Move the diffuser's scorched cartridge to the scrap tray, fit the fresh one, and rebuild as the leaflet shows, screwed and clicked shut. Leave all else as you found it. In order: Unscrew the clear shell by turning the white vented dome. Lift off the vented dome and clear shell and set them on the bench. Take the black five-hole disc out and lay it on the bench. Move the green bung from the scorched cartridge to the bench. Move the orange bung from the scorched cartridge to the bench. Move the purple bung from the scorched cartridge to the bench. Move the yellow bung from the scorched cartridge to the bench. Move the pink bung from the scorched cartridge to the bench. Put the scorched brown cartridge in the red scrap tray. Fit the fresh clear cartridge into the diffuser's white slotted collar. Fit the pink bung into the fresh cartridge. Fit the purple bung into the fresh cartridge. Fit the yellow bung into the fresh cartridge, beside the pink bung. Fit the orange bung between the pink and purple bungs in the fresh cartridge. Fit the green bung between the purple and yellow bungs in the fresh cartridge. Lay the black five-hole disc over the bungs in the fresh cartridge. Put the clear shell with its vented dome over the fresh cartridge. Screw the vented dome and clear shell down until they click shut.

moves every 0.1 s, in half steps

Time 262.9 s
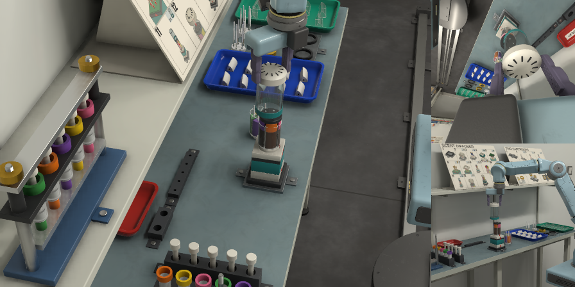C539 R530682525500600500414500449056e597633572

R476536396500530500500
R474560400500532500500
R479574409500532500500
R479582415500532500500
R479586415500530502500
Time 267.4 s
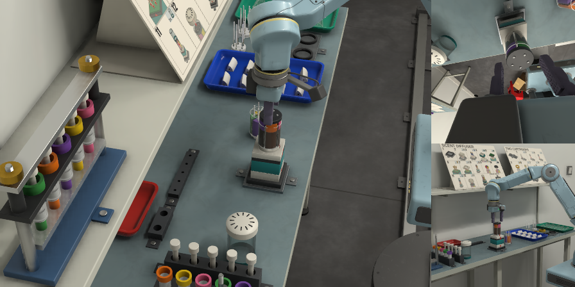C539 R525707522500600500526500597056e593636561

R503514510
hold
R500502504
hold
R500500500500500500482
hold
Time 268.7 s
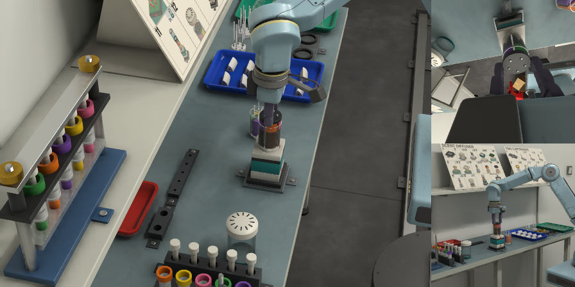C539 R525709524500600500526500597042e593636562

hold
hold
hold
hold
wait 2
R500484502
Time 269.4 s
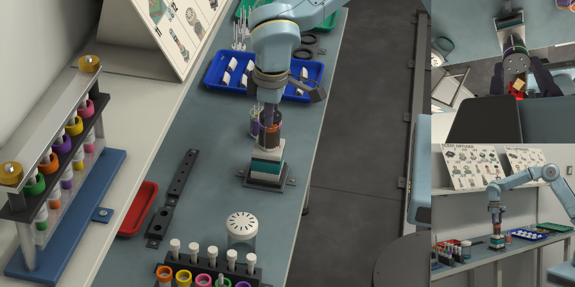C539 R525709524500600500526500597042e593636562

R500466498
R500454480
R501460456
R500492424
R498532402
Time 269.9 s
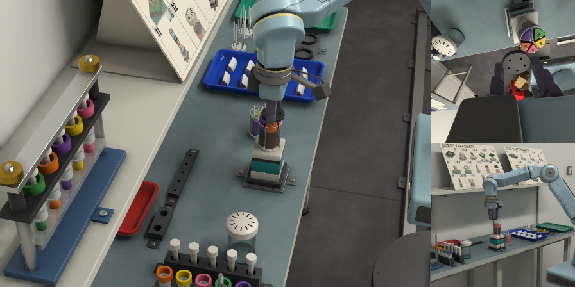C539 R525702512500600500526500597042e593637557

R498566400
R501584414
R501600438
R501614458
R500616480
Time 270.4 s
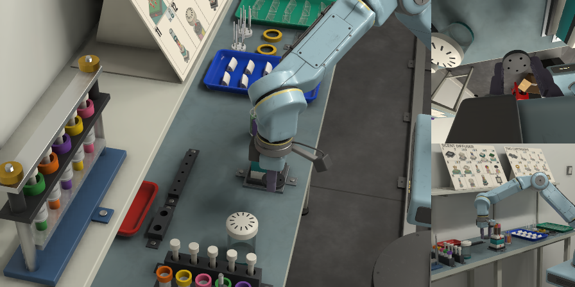C539 R525724494500600501526499597042e583647545

R500612494
R500590502
R500562502
R500544502
R500534500e486516501
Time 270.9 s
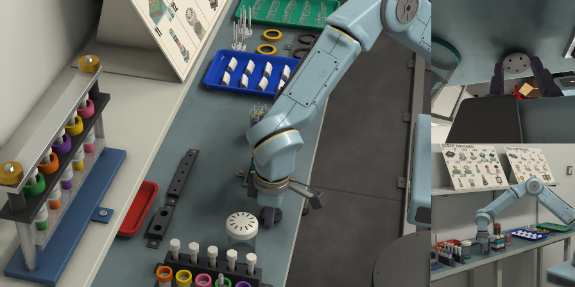C539 R525747494500600500526500597042e576655541

R502520500
hold
hold
R500504500500500500510
hold
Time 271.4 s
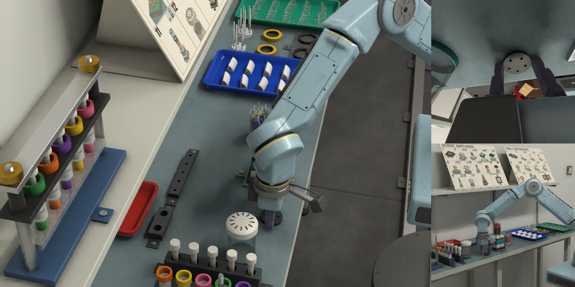C539 R525749493500600501526499597049e575656542

hold
hold
R500492498
R498478496
R498456494500504500500
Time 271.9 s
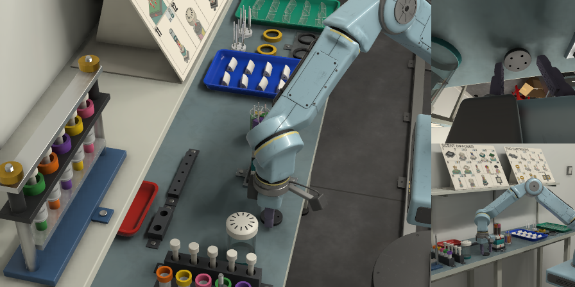C539 R525745493500600500526500597052e576655542

R500434498500508500500
R500414502500514500500
R498400506500522500500
R497394514500528500472
R496394526500528500500
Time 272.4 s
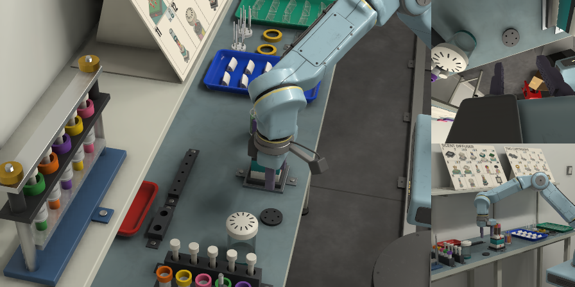C539 R524720495500600500544500590048e584647544

R494402547500530498500
R491420569500530498500
R489440585500528500500
R488454599500528500500
R486476603500526500500
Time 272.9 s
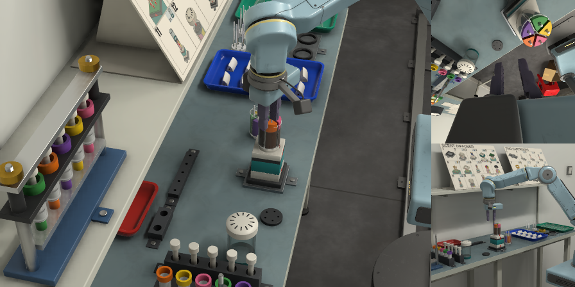C539 R522702516500600500566500575024e591638553

R486498603500526500500
R490518583500522500500
R494532551500514500500
R498532522
R499518508
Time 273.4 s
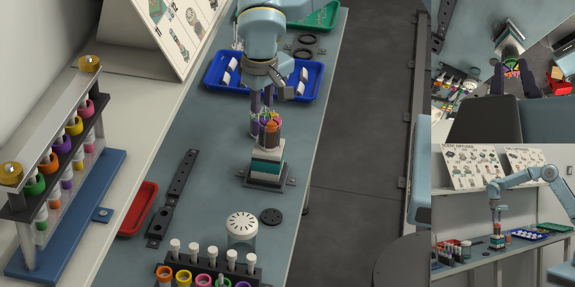C539 R520708532500600500576500565024e593636561

hold
hold
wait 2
R500508498
R502516498
R504518498
